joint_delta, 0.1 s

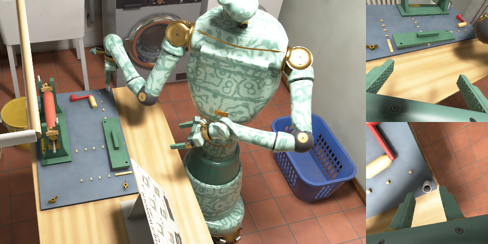R joints 28 11 108 121 37 -149 -173, 22 -577 90, 4 -13 -99, -93 -36 1, 42. L joints 63 21 -91 110 70 -36 8, 330 -137 173, 0 -85 -53, -100 -1 1, 110. Torso joints 438. Base. Camera 1549 125 1532, -69 -14 -71, -29 95 9

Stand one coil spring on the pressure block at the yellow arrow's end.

R476488497487527507523500 L500500500501499499502500 B500500500
